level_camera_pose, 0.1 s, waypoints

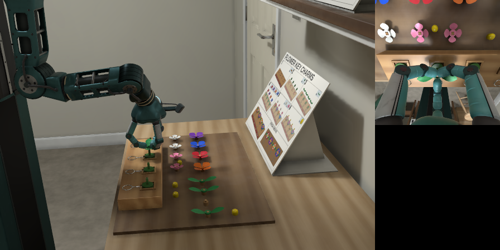R -133 520 1177, 0 100 0, -46 0 -89, 9, tips 0 -9 136, 7 4 137, -19 11 136. Base. Camera 592, -2 36 93, 100 5 0
R467630544500600500454500411009t500500500i500500500m500500500 B500500500

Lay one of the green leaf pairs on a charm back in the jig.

R467633544500600500455500410000t500503498i495496496m505497497
